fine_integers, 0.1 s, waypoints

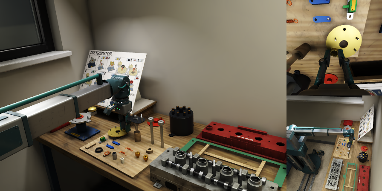R 161 -800 44, 0 0 -100, 100 -5 0, 23. Base. Camera -609 -66 587, 62 -71 -34, -77 -63 -8
16089,-80049,4415,22721,21640,-15,2330,0,0,0

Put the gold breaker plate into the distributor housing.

19046,-78927,10415,22623,21735,14,1468,-78,-1,0
